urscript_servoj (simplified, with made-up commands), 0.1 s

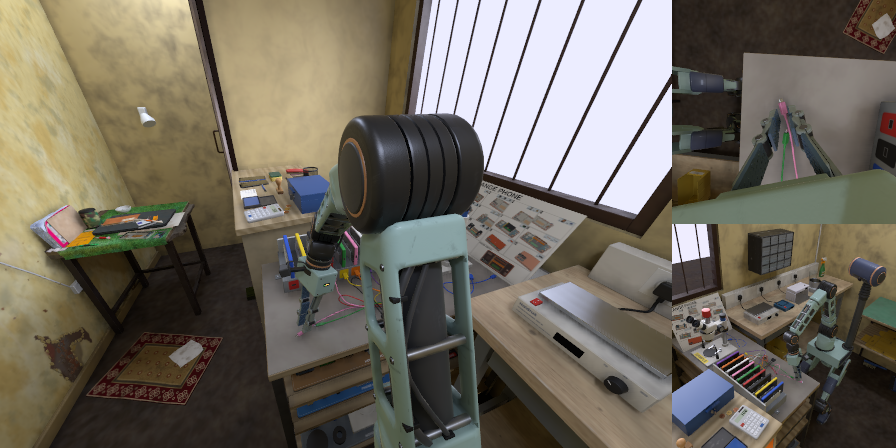R joints 1 17 -2 115 19 56 -123, 424 59 862, -9 26 -96, 94 33 0, 17. Torso joints 228. Base. Camera 6 107 1391, 83 -27 -48, -31 -95 0
servoj([0.0111, 0.2907, -0.0289, 2.0061, 0.3286, 0.9789, -2.1528])
rq_move(224)
set_torso([0.228])
set_base([0.000, 0.000, 0.0000])

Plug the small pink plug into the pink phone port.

servoj([-0.0183, 0.2959, -0.0247, 2.0353, 0.2942, 0.9143, -2.1221])
set_base([0.000, 0.000, 0.0001])
